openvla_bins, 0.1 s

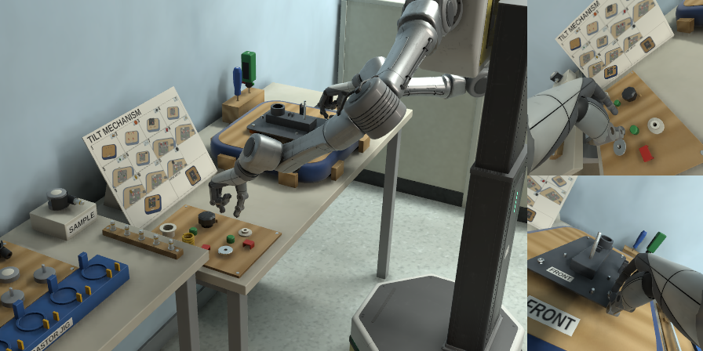R 217 -193 2501, -25 88 40, -86 -39 34, 0, tips 18 42 122, 20 59 124, 7 47 72, -11 45 64. L -90 91 1966, 1 88 48, 88 22 -43, 15, tips 15 -29 134, 16 -72 135, 7 -47 80, -11 -43 71. Base. Camera 1116, 0 -88 -48

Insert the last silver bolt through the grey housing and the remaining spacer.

128 129 128 128 128 128 0 128 128 128 128 128 128 128 128 128 128 128 128 128 128 128 128 128 128 37 128 128 128 128 128 128 128 128 128 128 128 128 128 128 128
